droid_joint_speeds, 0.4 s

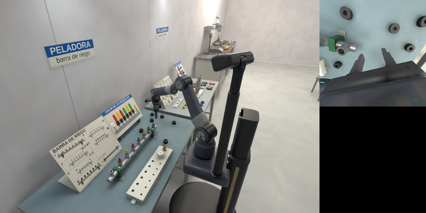R joints 23 42 72 1 66 -53, 539 -199 125, 1 1 -100, 50 -86 0, 54. Torso joints 505. Base. Camera -69 985 925, 38 -80 -47, -90 -43 -1

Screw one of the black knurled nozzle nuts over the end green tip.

[0.36, 0.41, -0.55, 0.01, 0.14, -1.04, 0.51, 0.000, 0.000, 0.000, 0.000]
